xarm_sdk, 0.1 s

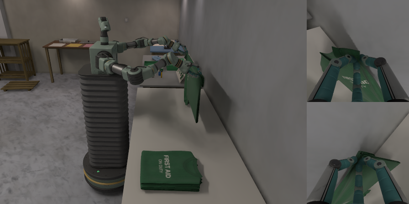R 733 -318 480, 89 0 -46, -46 0 -89, 2, tips 0 -10 146, 5 6 144, -6 7 144. L 731 320 479, 89 0 -46, 46 0 89, 2, tips 0 10 146, 6 -7 145, -5 -7 145. Base. Camera 393 -1780 983, 2 90 -44, 100 -1 2
right.set_servo_cartesian([733.4, -318.3, 480.2, -117.2, 0.0, -89.7])
right.set_gripper_position(12)
right.move_thumb(0.0, -9.8, 146.0)
right.move_index(5.4, 6.4, 144.3)
right.move_middle(-5.7, 6.9, 144.5)
left.set_servo_cartesian([731.5, 320.3, 479.2, 117.3, 0.1, 90.3])
left.set_gripper_position(14)
left.move_thumb(0.0, 9.7, 146.4)
left.move_index(5.7, -7.1, 144.7)
left.move_middle(-5.4, -6.8, 144.9)
base.move(0.0, 0.0, 0.0)

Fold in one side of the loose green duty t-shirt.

right.set_servo_cartesian([713.5, -318.1, 461.4, -118.7, -0.1, -89.7])
right.set_gripper_position(0)
right.move_thumb(0.0, 5.4, 137.2)
right.move_index(1.0, 0.2, 141.0)
right.move_middle(-1.2, 0.2, 141.1)
left.set_servo_cartesian([711.6, 320.6, 460.5, 118.7, 0.2, 90.3])
left.set_gripper_position(0)
left.move_thumb(0.0, -5.8, 137.5)
left.move_index(1.0, -0.2, 141.2)
left.move_middle(-0.4, -0.1, 141.3)
